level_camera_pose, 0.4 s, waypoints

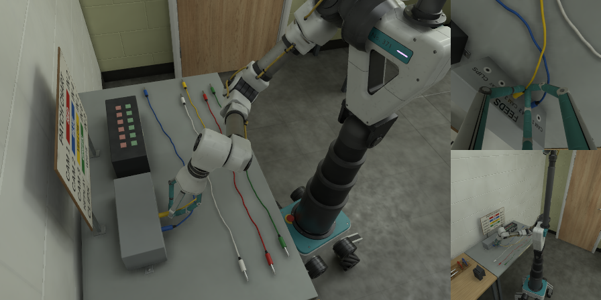R -119 876 479, -38 92 -11, 52 12 -84, 4, tips 0 -10 197, 10 5 199, 1 5 198. Base. Camera 920, 3 77 64, 100 -4 0
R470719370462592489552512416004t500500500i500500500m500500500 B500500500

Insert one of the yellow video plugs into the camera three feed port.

R468719369461591488553512416000t500503499i491496497m503493498
